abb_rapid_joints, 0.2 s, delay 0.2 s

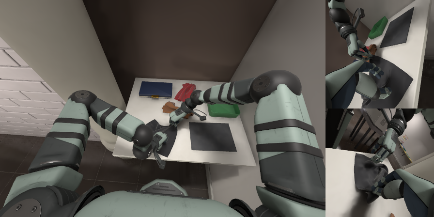R joints 110 8 22 85 -18 -40 -101, 458 -36 63, -2 4 -100, -41 91 5, 0, tips 12 37 104, 21 38 104, 5 41 105, -9 36 47. L joints 84 20 73 136 77 55 -6, 342 30 56, 2 -1 -100, -88 48 -2, 35, tips 13 -16 104, 20 -63 105, 5 -63 105, -8 -34 56. Torso joints 790. Base. Head 5 54. Camera 128 6 673, 58 5 -82, 8 -100 0
T_ROB_R: MoveAbsJ [109.9,8.0,21.6,85.3,-17.9,-40.2,-100.8], vmax, fine, tool0;
T_ROB_R: g_MoveTo 0.0;
T_ROB_R: Set_thumb [12.0,37.3,104.4];
T_ROB_R: Set_index [20.8,38.4,104.3];
T_ROB_R: Set_middle [4.9,41.3,105.3];
T_ROB_R: Set_ring [-8.6,35.8,47.1];
T_ROB_L: MoveAbsJ [84.4,20.1,72.8,135.7,76.7,55.4,-5.8], vmax, fine, tool0;
T_ROB_L: g_MoveTo 34.8;
T_ROB_L: Set_thumb [12.6,-15.7,104.5];
T_ROB_L: Set_index [19.6,-63.1,105.3];
T_ROB_L: Set_middle [5.4,-63.0,105.2];
T_ROB_L: Set_ring [-8.3,-33.7,55.7];
Set_torso [789.6];
Set_base [0.0,0.0,0.0];
Set_head [4.6,54.4];

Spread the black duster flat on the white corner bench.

T_ROB_R: MoveAbsJ [110.0,8.0,21.6,85.3,-17.9,-40.2,-100.7], vmax, fine, tool0;
T_ROB_R: Set_thumb [16.8,68.2,86.4];
T_ROB_R: Set_index [13.5,24.6,96.7];
T_ROB_R: Set_middle [3.1,26.4,96.1];
T_ROB_R: Set_ring [-8.5,35.1,47.3];
T_ROB_L: MoveAbsJ [91.6,-3.1,59.6,128.9,84.3,53.5,30.4], vmax, fine, tool0;
T_ROB_L: g_MoveTo 35.2;
T_ROB_L: Set_thumb [12.7,-15.2,104.6];
T_ROB_L: Set_index [20.0,-63.3,105.4];
T_ROB_L: Set_middle [5.4,-62.8,105.3];
T_ROB_L: Set_ring [-8.3,-33.1,55.7];
Set_base [0.0,0.2,0.0];
